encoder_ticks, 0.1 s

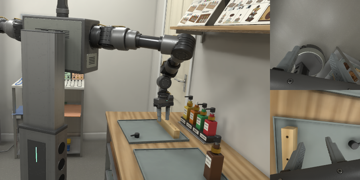R joints 76 94 -115 122 -62 -22 64, 208 -557 128, -7 -10 -99, -77 64 -1, 47. L joints 103 69 -116 109 -75 0 -6, 427 484 234, 0 0 -100, 70 -72 0, 68. Torso joints 871. Base. Camera -1164 -762 598, 94 26 -22, 29 -96 7
2910,3119,744,3438,1347,1797,2778,47,3217,2829,731,3289,1192,2044,1977,68,871,0,0,2048

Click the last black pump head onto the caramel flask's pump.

2836,3051,695,3544,1411,1634,2614,47,3216,2828,731,3288,1192,2045,1977,68,870,0,0,2048
